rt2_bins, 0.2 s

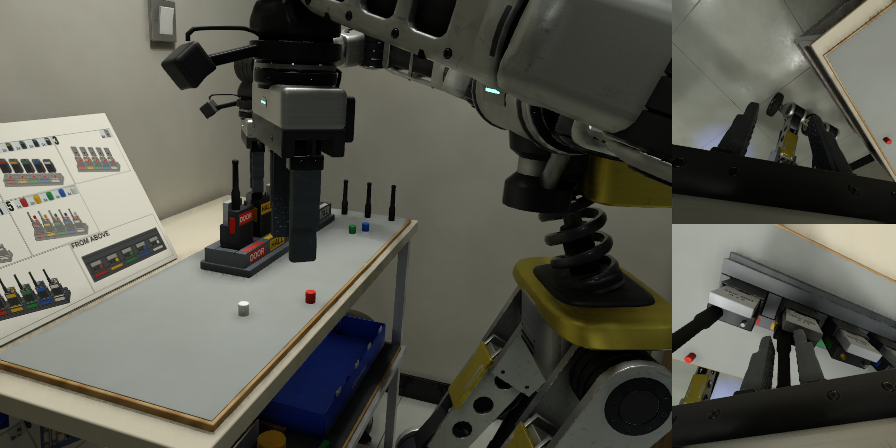R 466 -234 953, 0 0 -100, 25 -97 0, 23. L 350 335 1039, 0 0 -100, 33 -94 0, 54. Base. Camera 312 781 1180, 0 -96 -28, -100 -2 4

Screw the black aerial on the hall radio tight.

0 128 128 128 128 128 219 202 128 128 128 128 128 128 129 128 128 128
